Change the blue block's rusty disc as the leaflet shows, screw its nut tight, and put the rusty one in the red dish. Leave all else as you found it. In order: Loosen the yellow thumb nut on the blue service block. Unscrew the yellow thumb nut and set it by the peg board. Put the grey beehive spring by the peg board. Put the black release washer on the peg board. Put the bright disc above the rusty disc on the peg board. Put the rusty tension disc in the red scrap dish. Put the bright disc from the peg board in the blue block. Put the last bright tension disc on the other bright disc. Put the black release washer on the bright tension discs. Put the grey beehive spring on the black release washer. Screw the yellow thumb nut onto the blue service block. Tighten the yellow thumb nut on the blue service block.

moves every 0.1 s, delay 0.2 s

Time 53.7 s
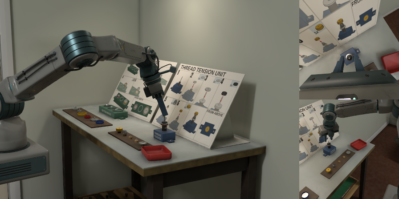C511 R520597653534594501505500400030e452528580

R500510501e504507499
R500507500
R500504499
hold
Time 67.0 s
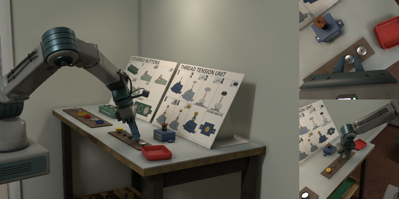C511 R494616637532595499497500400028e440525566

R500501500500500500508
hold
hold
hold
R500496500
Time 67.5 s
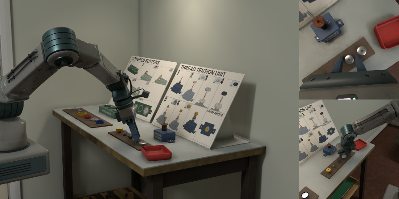C511 R494616638533595499497500400036e440525566

R500489500
R501481501e494493499
R505474503e494493500
R511469507500498500500
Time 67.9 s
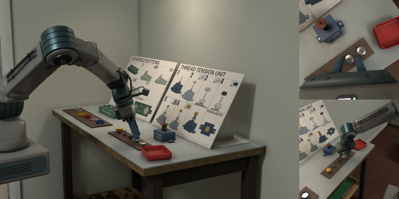C511 R494613638533595499497500400036e439524566

R519466512500497499500
R527466516500496499500
R533470520500496499500e515502517
R535478521500497499500e520507520
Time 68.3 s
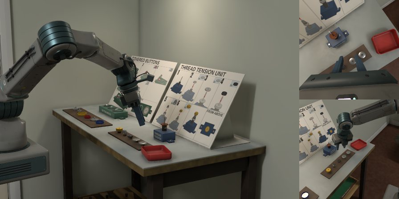C511 R500600641533594500500500400036e438520567

R534491521e523510522
R530500518e522511521
R523504513
R513503508
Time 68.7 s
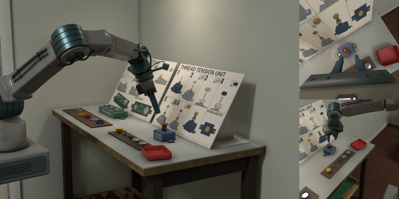C511 R515593650534594502504500400036e445523576

R505502504
hold
hold
hold
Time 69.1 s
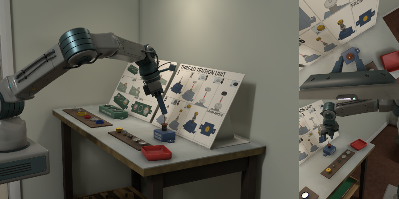C511 R520594653534594502504500400036e450526581

R501507500
R503516499
R503520500
R502519500
R501516500e505509499
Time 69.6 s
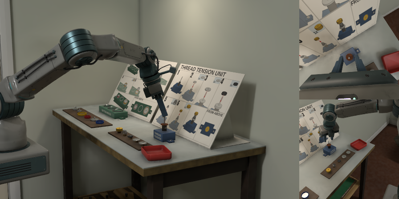C511 R520597653534594501504500400036e451527581

R501513500e505509498
R500508500
hold
R499501500
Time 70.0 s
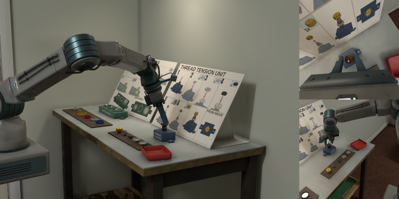C511 R521604653534594502504500400036e453530580

R500500500500500500497
R500500500
R500500500500500500497
hold
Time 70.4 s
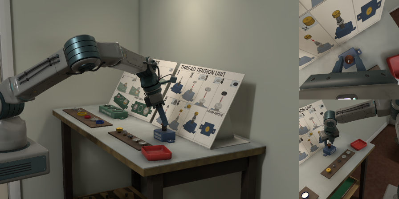C511 R521605653534594502504500400033e454531580

R500500500500500500497
hold
R500500499500500500497
hold
